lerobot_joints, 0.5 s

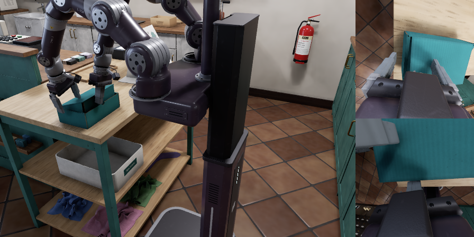R joints -29 38 19 101 36 13 -7, 420 43 99, 10 21 -97, 4 -98 -21, 0. L joints -2 49 11 89 28 31 -20, 519 117 100, 5 -25 -97, 2 -97 25, 94. Torso joints 830. Base. Camera -363 847 602, 39 -78 -49, -89 -45 0
{"right_j1.pos": -28.8, "right_j2.pos": 38.2, "right_j3.pos": 18.9, "right_j4.pos": 101.0, "right_j5.pos": 35.7, "right_j6.pos": 13.4, "right_j7.pos": -7.3, "right_grip.pos": 0, "left_j1.pos": -2.1, "left_j2.pos": 48.6, "left_j3.pos": 10.9, "left_j4.pos": 88.6, "left_j5.pos": 28.2, "left_j6.pos": 31.5, "left_j7.pos": -20.5, "left_grip.pos": 100, "t1.pos": 829.6, "forward.pos": 0.0, "left.pos": 0.0, "turn_left.pos": 0.0}

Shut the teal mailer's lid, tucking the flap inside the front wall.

{"right_j1.pos": -18.5, "right_j2.pos": 22.4, "right_j3.pos": 30.6, "right_j4.pos": 107.5, "right_j5.pos": 44.3, "right_j6.pos": 13.8, "right_j7.pos": -26.0, "right_grip.pos": 0, "left_j1.pos": -2.3, "left_j2.pos": 51.0, "left_j3.pos": 13.1, "left_j4.pos": 88.0, "left_j5.pos": 31.1, "left_j6.pos": 27.5, "left_j7.pos": -23.3, "left_grip.pos": 100, "t1.pos": 829.5, "forward.pos": 0.0, "left.pos": 0.0, "turn_left.pos": 0.0}
